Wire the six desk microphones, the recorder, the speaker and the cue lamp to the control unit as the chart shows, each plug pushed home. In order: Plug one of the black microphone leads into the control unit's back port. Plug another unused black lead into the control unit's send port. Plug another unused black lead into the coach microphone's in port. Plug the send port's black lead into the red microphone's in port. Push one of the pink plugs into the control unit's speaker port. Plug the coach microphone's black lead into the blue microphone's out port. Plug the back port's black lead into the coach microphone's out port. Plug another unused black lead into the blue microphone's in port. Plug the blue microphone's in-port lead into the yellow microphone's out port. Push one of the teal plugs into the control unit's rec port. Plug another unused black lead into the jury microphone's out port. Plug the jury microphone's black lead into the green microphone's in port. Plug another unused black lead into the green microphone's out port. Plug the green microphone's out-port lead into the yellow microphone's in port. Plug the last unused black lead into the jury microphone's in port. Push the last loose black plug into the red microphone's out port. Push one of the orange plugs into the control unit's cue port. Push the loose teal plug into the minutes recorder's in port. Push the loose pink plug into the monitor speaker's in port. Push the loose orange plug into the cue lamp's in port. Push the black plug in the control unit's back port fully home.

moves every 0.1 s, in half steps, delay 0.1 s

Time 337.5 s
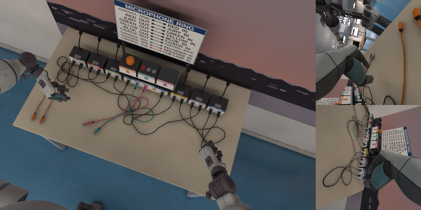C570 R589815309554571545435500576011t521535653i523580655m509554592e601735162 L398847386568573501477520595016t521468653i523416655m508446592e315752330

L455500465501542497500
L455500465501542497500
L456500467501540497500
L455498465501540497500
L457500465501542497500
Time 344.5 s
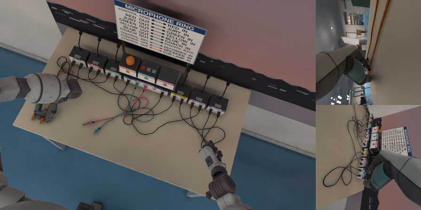C570 R589815309554571546435500576011t521535653i523580655m509554592e601735162 L368865359470557424595510469008t518462653i523421656m508446592e346751349

Lt504495500i501508499
Lt503495500i501509499
Lt503495500i501510499
Lt503495500
Lt503495500i502511498
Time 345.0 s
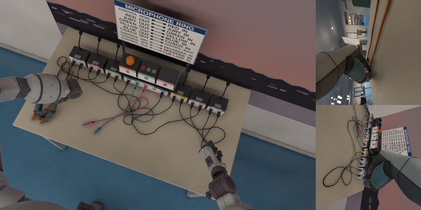C570 R589815309554571546435500576011t521535653i523580655m509554592e601735162 L368864359469557424595510469000t519456653i523425657m508446592e347751349

Lt503499500i502509498
Lt503495498i502512496m500500499
Lt503492497i502515495m500500496
Lt503491497i503516495
Lm500500496
Lm500500496
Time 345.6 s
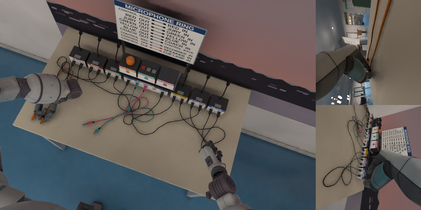C570 R589815309554571546435500576011t521535653i523580655m509554592e601735162 L367864359469557424595511469000t519455653i524426656m508446589e347751349

Lm500500496
hold
Lm500500496
L501506497t503490497i503518494
L501500497499498498500t503485495i504523492m500500496
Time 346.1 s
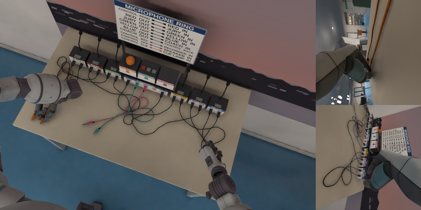C570 R589815309554571546435500576011t521535653i523580655m509554592e601735162 L367864359469557424595511469000t519454652i524426656m508446583e347751349

L499490498499494498500i504524492m500499497
L500478500501488497500t503484494i504522492
L499470503501482497500t503488496i503515495m500499499
L501474502499474498500t502492498i501510497m500499499
L501482502498466501500t502490498i501510497
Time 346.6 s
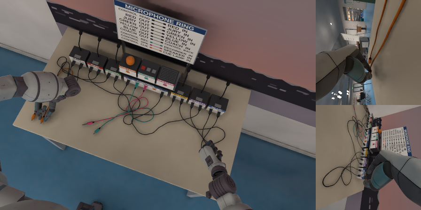C570 R589815309554571546435500576011t521535653i523580655m509554592e601735162 L368860359477558422597509479000t519457653i525429656m508444579e342749348

L503488503498462501500t502490498
L504490505497462499500t503489497
L503492503499462498500t502490497
L503492501500460500500
L503492501498460501500
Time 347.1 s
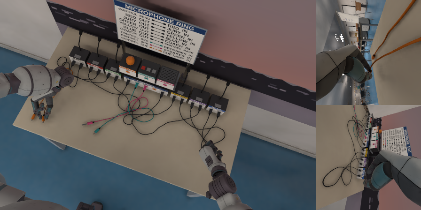C570 R589815309554571546435500576011t521535653i523580655m509554592e601735162 L370857360504558418599509512000t520457653i524429656m508444578e338750346

L503490501497460499500
L503490501499460498500t502489497e477498489
L503492501499460498500t503488497i502513496
L504492500499460498500t503486496i502515495
L504492499499460498500t503484495i503516494
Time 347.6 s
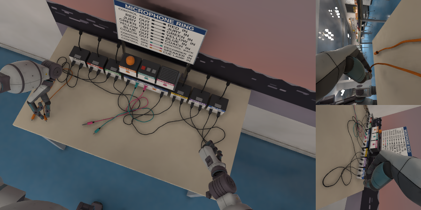C570 R589815309554571546435500576011t521535653i523580655m509554592e601735162 L372854360533557425588509546000t520457653i524429656m508444578e331751342

L504490499500460500500t503482494i503518493
L504490499498462501500t503481493i503519493
L506490498499462498500
L506492498499460498500t504482494
L510492498499460498500
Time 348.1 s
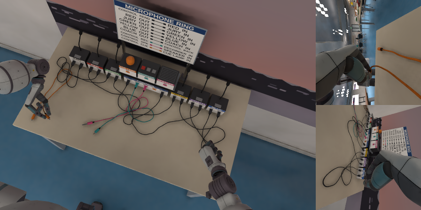C570 R589815309554571546435500576011t521535653i523580655m509554592e601735162 L375851361557557441567510573000t519456653i524429656m508444578e322750336

L522492501499460498500
L544494505499460498500e477494485
L569496509499460498500
L590500514499460498500
L604500517499460498500
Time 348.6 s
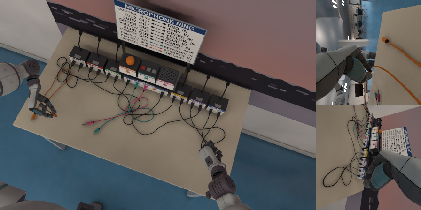C570 R589815309554571545435500576011t521535653i523580655m509554592e601735162 L387850363574557464537510592000t519456653i524429656m508444578e317750333

L611500517499460498500
L611500517501460497500e505504502
L610502515502460499500
L611500517502460499500
L612500514501460497500
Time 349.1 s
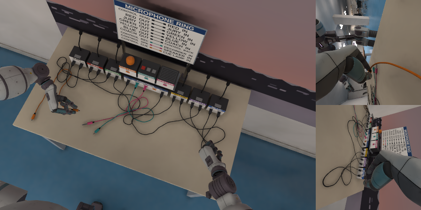C570 R589815309554571546435500576011t521535653i523580655m509554592e601735162 L416850369582557491503510599000t519456653i524429656m508444578e319752333

L612498516501460497500
L612500516501460497500e515512507
L614500515501460497500e519512512
L614500515501460497500e524516513
L616502513500460500500
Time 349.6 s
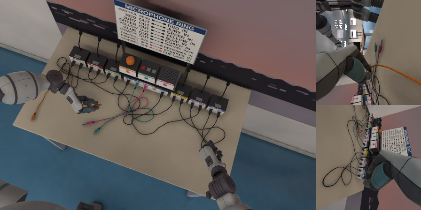C570 R589815309554571545435500576011t521535653i523580655m509554592e601735162 L445850375580557520469511595000t519456653i524429656m508444578e324756336

L614496515502460499500
L616500513501460497500
L616502515501460497500
L618498514502460499500
L618498514502460499500
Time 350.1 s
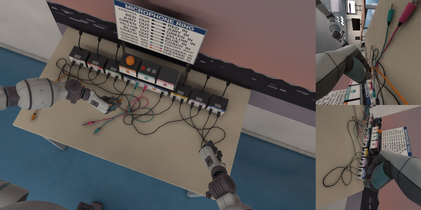C570 R589815309554571545435500576011t521535653i523580655m509554592e601735162 L474851381568557546438511578000t519456653i524429656m508444578e335763341

L619498516504462499500
L619500516502462499500
L616500515502460499500
L604502517502462499500
L585510518502468499500
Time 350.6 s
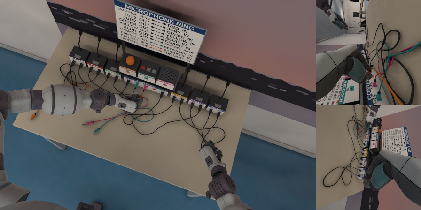C570 R589815309554571545435500576011t521535653i523580655m509554592e601735162 L502851387548558566415511552000t519456653i524429656m508444578e357774345

L563514520504474499500
L542520516502478499500
L526518512502484499500
L516510509502490499500
L510504503
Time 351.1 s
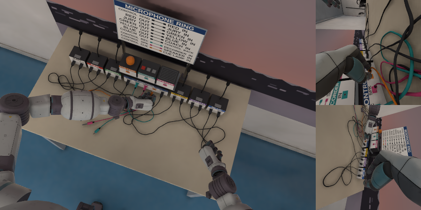C570 R589815309554571545435500576011t521535653i523580655m509554592e601735162 L514856392534558574407511535000t519456653i524429656m508444578e368784344

Lt504487497i502513496
L502500499502500499500t504491498i501509498
L500500500
Lt504490497
hold
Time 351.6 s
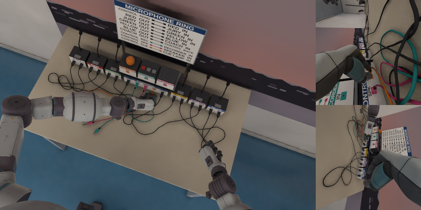C570 R589815309554571545435500576011t521535653i523580655m509554592e601735162 L515856392534557575406511534000t520456653i524429656m508444578e368785343

hold
hold
hold
hold
hold
hold
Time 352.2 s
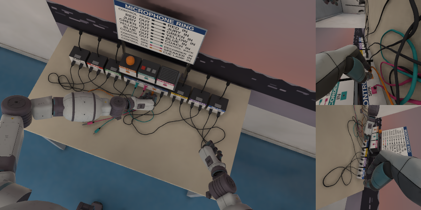C570 R589815309554571545435500576011t521535653i523580655m509554592e601735162 L515856392534557575406511534000t520456653i524428656m508444578e368785343

hold
hold
hold
hold
Lt502490497
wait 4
L501504502500502500500
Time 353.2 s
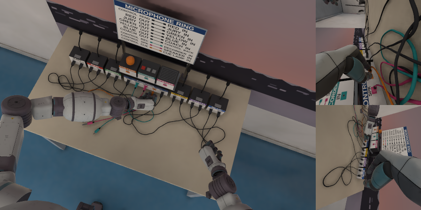C570 R589815309554571545435500576011t521535653i523580655m509554592e601735162 L515856392534557575406511534000t520456653i524428656m508444578e368785343

L500508504498504501500t501488496i502513495
L500510504498504501500t502487496
L500506504498504501500i502513496
Li502513496
L501500502
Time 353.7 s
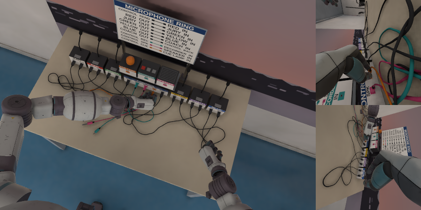C570 R589815309554571545435500576011t521535653i523580655m509554592e601735162 L515858393536558573408511537000t519456653i524429656m508444578e369784344

hold
hold
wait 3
L501500502500494500500
L502502506500490500500
L505502509500492500500
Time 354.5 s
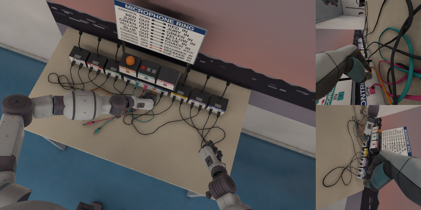C570 R589815309554571545435500576011t521535653i523580655m509554592e601735162 L515858393534558574407511534000t519456653i524429656m508444578e369785343

L507500512500496500500
L507498512
L503500509
L503498508t503485495i503514495
Lt503482494i503517494
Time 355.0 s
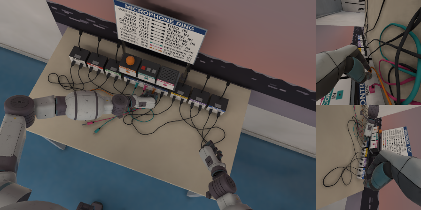C570 R589815309554571545435500576011t521535653i523580655m509554592e601735162 L516858395532558575406511532000t520456653i524429656m508444578e371785343

Lt503480493i503519493
Lt503478492i503522492
Lt504472489i504527489
L503500508t505467486i506533485
L503502509t506466485i505533484
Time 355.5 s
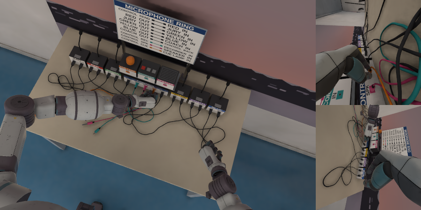C570 R589815309554571546435500576011t521535653i523580655m509554592e601735162 L516858396532558575406511532000t519455652i527430656m508444578e371785344

L503502509t507467486i504533484
hold
L502500506
L501500502
hold
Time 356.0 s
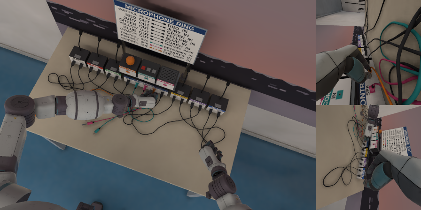C570 R589815309554571546435500576011t521535653i523580655m509554592e601735162 L516858396532558575406511532000t518455652i524430656m508444578e371785344

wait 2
L501500502t507474490i505525489
L500500500t502491497i501509497
Lt500501500i500499500
L500500500
L498504501t500501500
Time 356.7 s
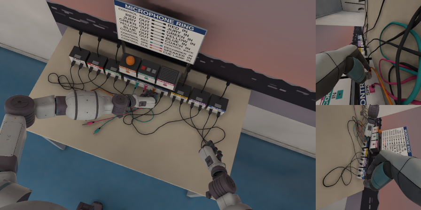C570 R589815309554571545435500576011t521535653i523580655m509554592e601735162 L516858396532558575406511532000t517456652i524428656m508444578e371785343

L497508499i500500499
Lt501502500i500498500
L498504501t502506500i499492499m500502503
Lt504509500i499491499m500500505
Li499495500m500501509
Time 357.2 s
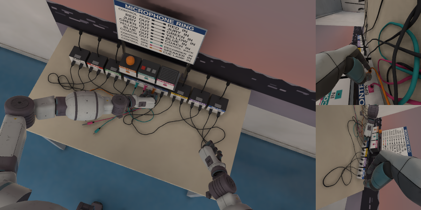C570 R589815309554571545435500576011t521535653i523580655m509554592e601735162 L516859396532558575406511532007t518461652i524423655m509445580e371786343

Lt502502501i500499500m500500506
Lt501498501
Lt501498501i500503500m500500506
L503502503t500496500i500505500
L504502505t500494500
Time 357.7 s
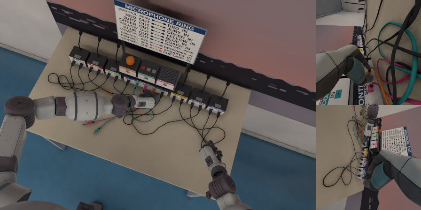C570 R589815309554571545435500576011t521535653i523580655m509554592e601735162 L516859396532558575406511532010t521464654i523421655m509446590e371786343

L504502505t500494500i501506500
Lt500495500i500505500
Lt500499500i500505500
Lt501494498i501506498
Lt502481494i503517494m500500497
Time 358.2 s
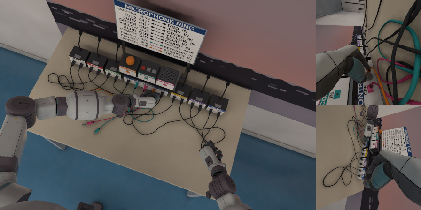C570 R589815309554571545435500576011t521535653i523580655m509554592e601735162 L516859397532558575406511532002t521459654i524428656m509446593e372787343

Lt503469488i505528487m500501496
Lt504467486i506531485m500500496
Lt504467486i505532484m500500496
Lt505468487m500500496
Li505532485m500500496
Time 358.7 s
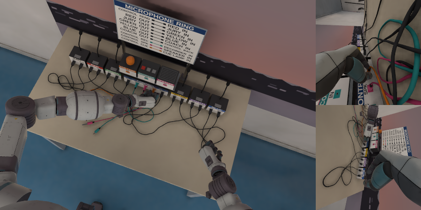C570 R589815309554571545435500576011t521535653i523580655m509554592e601735162 L516860397532558575406511532000t520456653i525429655m509446587e372787343

Lm500500496
hold
Lm500500496
L504498500496496501500
L507496502492490503500
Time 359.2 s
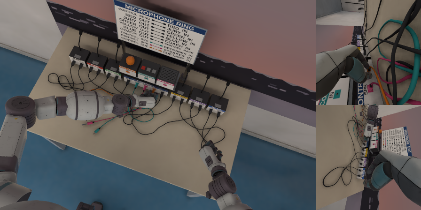C570 R589815309554571545435500576011t521535653i523580655m509554592e601735162 L516860397531558575406511531000t520456653i525429655m509446581e372786343

L508494505t506468487m500499498
L509498512496496501500
L506500517
L507500519
L508500521
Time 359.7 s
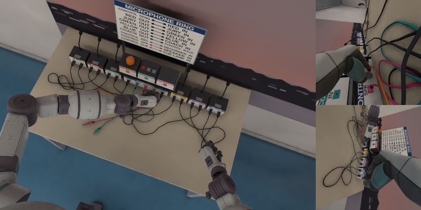C570 R589815309554571546435500576011t521535653i523580655m509554592e601735162 L517859397527562574404511526000t522456653i525430655m509445578e375784345

L508500523
L506500523503498501500
hold
hold
L502500510t502469487i505529486
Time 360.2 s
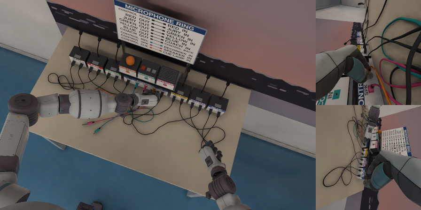C570 R589815309554571546435500576011t521535653i523580655m509554592e601735162 L518859398526562574404510526000t523457653i525430655m509445578e376784345

L500500504t501473490i504525489
L497500499t501476491i503523490
L496498495t502477492i504521491
L498498494t502479493i504520492
Lt503480493i504520492
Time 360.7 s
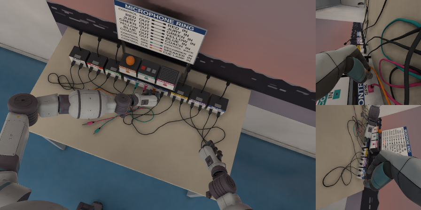C570 R589815309554571545435500576011t521535653i523580655m509554592e601735162 L517859398526561574404510526000t521457653i524429655m509445578e375784345

Lt503481494i503519493
hold
L500500500t503482494i502518493
hold
hold
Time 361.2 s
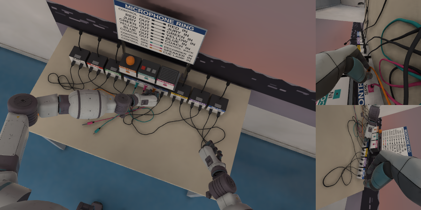C570 R589815309554571545435500576011t521535653i523580655m509554592e601735162 L517859398526561574404510526000t521457653i524429655m509445578e375784345

hold
L499498498t503484495i503515494
Lt501493498i501507498
L499498496t500501500i499500500
hold
Li500500499
L499500498t501500500i500499500
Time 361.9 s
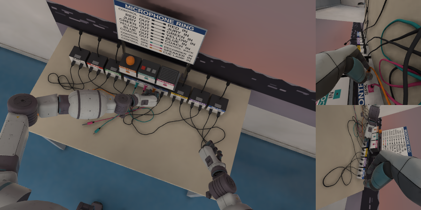C570 R589815309554571545435500576011t521535653i523580655m509554592e601735162 L517859398526561575404510526003t521459653i524427655m509445578e374784345

Lt500502500i500498500
Lt500506500i499494500m500500502
Lt500507500i499493500m500501506
Lt500503500i499495500m500501510
Lm500499506
Lm500500503
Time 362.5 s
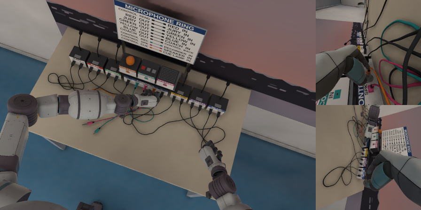C570 R589815309554571545435500576011t521535653i523580655m509554592e601735162 L517859397526561575404510526012t521465653i523420655m509446586e374784344

Lm500500503
L500498500m500500503
L502496499m500500503
L500488496m500500503
L498478488
L487468477500504500500m500500502
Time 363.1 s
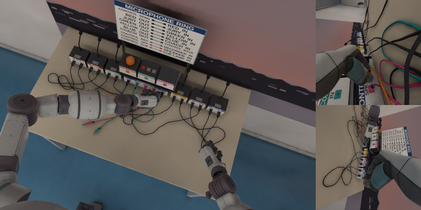C570 R589815309554571545435500576011t521535653i523580655m509554592e601735162 L517857397526561575404510526012t521464653i523419655m509446592e373783345

L477466466500508500500
L463472463500518500500
L456484463500528500500
L450490469500534500500
L447498471498538501500
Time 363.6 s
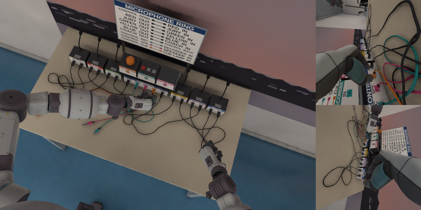C570 R589815309554571546435500576011t521535653i523580655m509554592e601735162 L509851388537561570409510540011t521464653i523419655m509446593e361774347

L445498473498540501500
L445498473500542500500
L445498473500542500500
L446498475498540501500
L447498477498540501500
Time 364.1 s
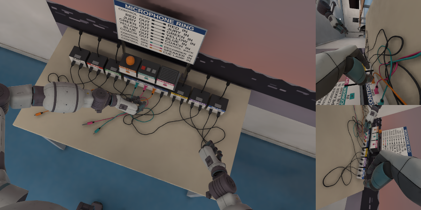C570 R589815309554571546435500576011t521535653i523580655m509554592e601735162 L496850379560560554428510569011t521464653i523419655m509446593e351760349

L448500474498542501500
L448500474499542503500
L449498476499540503500
L449498476501540502500
L449500476500542500500
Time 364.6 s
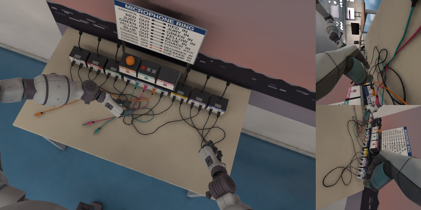C570 R589815309554571546435500576011t521535653i523580655m509554592e601735162 L483849371574560530456510589011t521464653i523419655m509446593e347751349

L451498476498542501500
L451498477499540503500
L451498476499540503500
L451498476501542502500
L453498477500542500500
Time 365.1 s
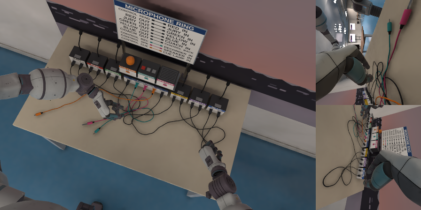C570 R589815309554571545435500576011t521535653i523580655m509554592e601735162 L471848363580559502491510599011t521464653i523419655m509446593e348748350

L455498476498542501500
L454500474499540503500
L454498474501542502500
L458498477501542502500
L461498480499542503500
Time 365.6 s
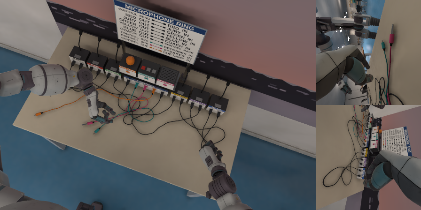C570 R589815309554571545435500576011t521535653i523580655m509554592e601735162 L458847355576559474526509596011t521464653i523419655m509446593e352746352

L470500483499540503500e544492516
L481502490498540501500e555494516
L490502497500542500500
L496502500501542502500
L499502498501542502500
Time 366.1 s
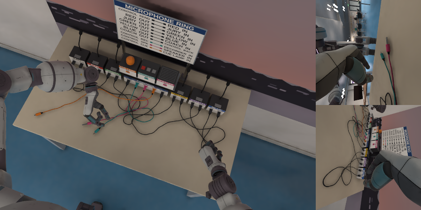C570 R589815309554571545435500576011t521535653i523580655m509554592e601735162 L452847351563558448558509581011t521464653i523419655m509446593e364745356

L500502500501542502500
L500502500500540500500
L500502500500540500500
L499504498501542502500e569498509
L502502499501542502500
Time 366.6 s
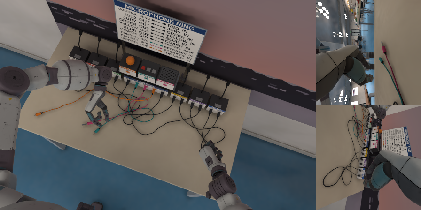C570 R589815309554571545435500576011t521535653i523580655m509554592e601735162 L450848350541558430583509555011t521464653i523419655m509446593e380746358

L501502497501540502500
L501502497501540502500
L500504496501542502500
L500504496501542502500
L500502496500540500500e557490498
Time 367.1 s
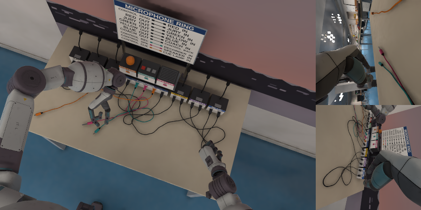C570 R589815309554571545435500576011t521535653i523580655m509554592e601735162 L448848349513558420597509522011t521464653i523419655m509446593e394746358

L502502495500540500500
L502502495501540502500
L500504494501540502500
L500502494501540502500
L500502494501542502500
